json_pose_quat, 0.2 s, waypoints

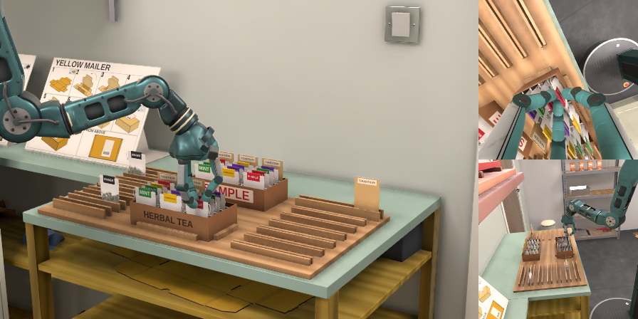R 371 -297 96, 4 -4 -100, -56 83 -6, 10, tips 0 -12 152, 14 8 152, -11 6 152. Base. Camera -853 -1279 614, 78 56 -27, 58 -82 -1
{"arm": {"position": [0.371, -0.297, 0.096], "rotation": [0.016, -0.293, 0.956, -0.025], "gripper": 0.010, "thumb": [0.000, -0.012, 0.152], "index": [0.014, 0.008, 0.152], "middle": [-0.011, 0.006, 0.152]}, "base": [0.000, 0.000, 0.000]}

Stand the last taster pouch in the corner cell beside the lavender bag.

{"arm": {"position": [0.371, -0.297, 0.097], "gripper": 0.012, "thumb": [0.000, -0.014, 0.152], "index": [0.013, 0.008, 0.152], "middle": [-0.012, 0.007, 0.152]}}
